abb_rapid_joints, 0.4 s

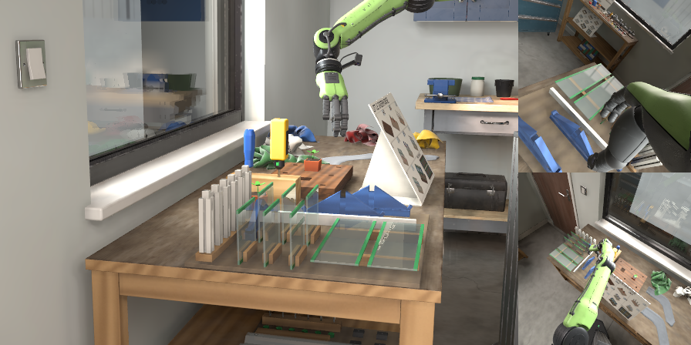R joints -54 81 37 53 83, 206 -734 223, -2 1 -100, 100 -3 -2, 61, tips 15 9 124, 24 84 125, 7 84 125, -10 40 66. Torso joints 871. Base. Camera 1903 -1038 451, -98 7 -19, 7 100 0
MoveAbsJ [-53.8,81.3,36.5,52.8,82.8], vmax, fine, tool0;
g_MoveTo 60.8;
Set_thumb [14.7,8.6,124.5];
Set_index [23.9,84.3,125.2];
Set_middle [6.7,84.3,125.3];
Set_ring [-10.0,40.3,66.2];
Set_torso [870.7];
Set_base [0.0,0.0,0.0];

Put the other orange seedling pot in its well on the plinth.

MoveAbsJ [-53.6,81.2,36.4,52.9,82.8], vmax, fine, tool0;
g_MoveTo 60.5;
Set_thumb [14.8,8.4,124.5];
Set_index [23.9,84.4,125.2];
Set_middle [6.6,84.5,125.4];
Set_ring [-10.0,40.3,66.3];
Set_base [32.0,-0.7,-2.3];
